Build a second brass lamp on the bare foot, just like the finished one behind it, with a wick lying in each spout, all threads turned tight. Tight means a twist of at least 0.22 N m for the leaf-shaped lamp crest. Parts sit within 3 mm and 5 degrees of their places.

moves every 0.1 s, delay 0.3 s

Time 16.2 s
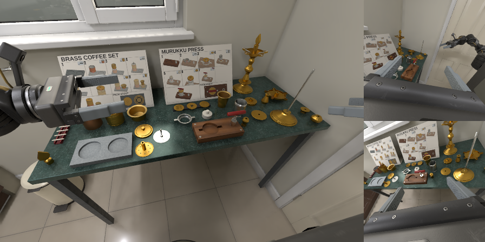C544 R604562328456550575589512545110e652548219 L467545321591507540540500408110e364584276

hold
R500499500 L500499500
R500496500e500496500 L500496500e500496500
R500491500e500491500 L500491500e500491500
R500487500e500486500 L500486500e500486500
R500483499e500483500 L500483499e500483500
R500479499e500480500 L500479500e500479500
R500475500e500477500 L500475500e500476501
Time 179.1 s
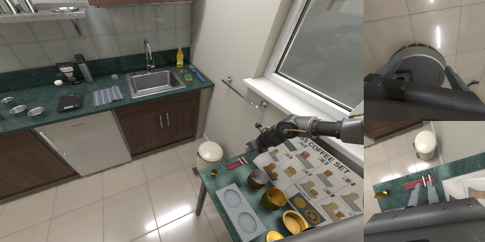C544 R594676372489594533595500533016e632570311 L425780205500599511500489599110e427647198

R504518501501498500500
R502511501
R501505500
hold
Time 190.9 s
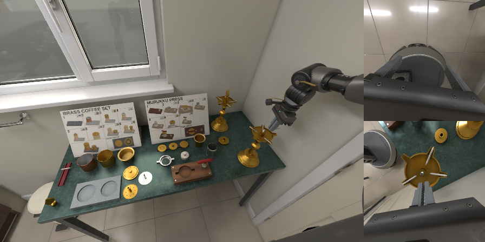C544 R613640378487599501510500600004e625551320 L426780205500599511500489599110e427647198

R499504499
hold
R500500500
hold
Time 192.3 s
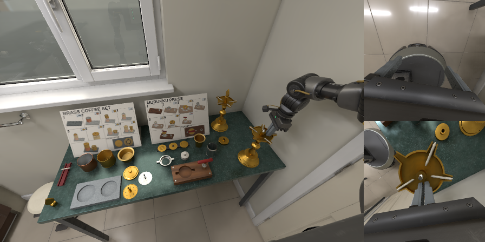C544 R613648378488599501511500599004e624555320 L426780205500599511500489599110e427647198

hold
R500500500500500500510
R500500500500500500508
hold
hold
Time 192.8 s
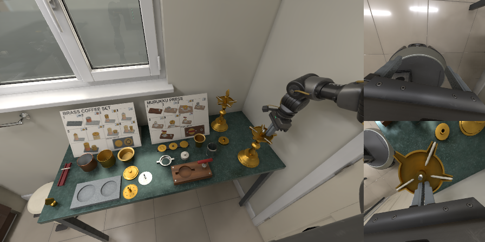C544 R613648378488599501511500599004e624555320 L426780205500599511500489599110e427647198

R500495500
R500486500
R498474499501502501500
R495464499501505501500
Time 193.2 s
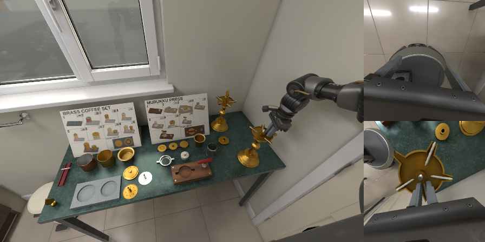C544 R613648378488599501511500599012e624555320 L426780205500599511500489599110e427647198

R490464498501511502500
R484471497501518504500
R480479496502523505500
R479483496502525506500
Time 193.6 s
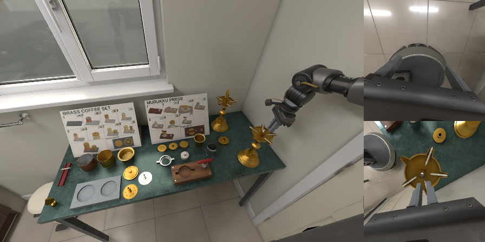C544 R611637378487599503515499599012e627551318 L425780205500599511500489599110e427647198

R478484496502525506500
R478485496502525506500
R477490496503524505500
R477497496504525505500
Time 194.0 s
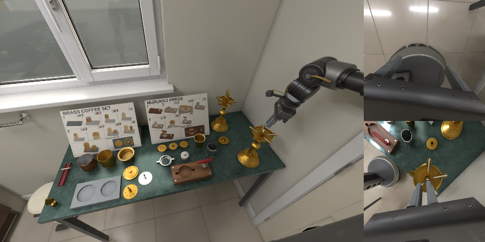C544 R603629376482598511546499589012e632548312 L426780205500599511500489599110e427647198

R479506496504525505500
R483514497504525504500e505507494
R486518498504522504500e503506497
R489517498504519503500
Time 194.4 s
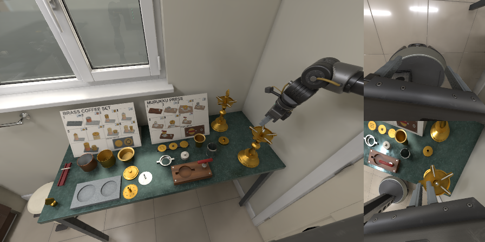C544 R594626375481596522574499568012e636550308 L426780205500599511500489599110e427647198

R492512499503514502500
R495507499502509501500
R498503500
hold
